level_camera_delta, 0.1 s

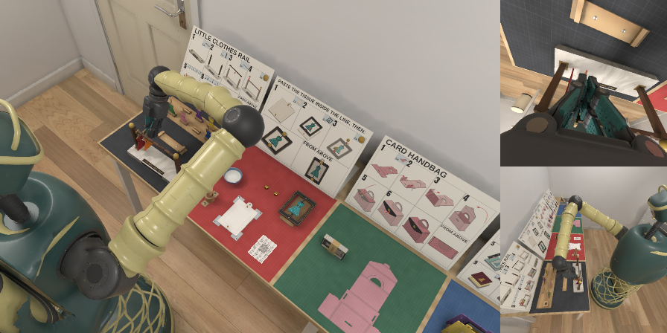R -326 1192 967, -25 91 -34, 80 -1 -60, 2. Base. Camera 1310, 3 82 57, 100 -4 0

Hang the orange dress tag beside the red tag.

R495501493500500500498 B500500500
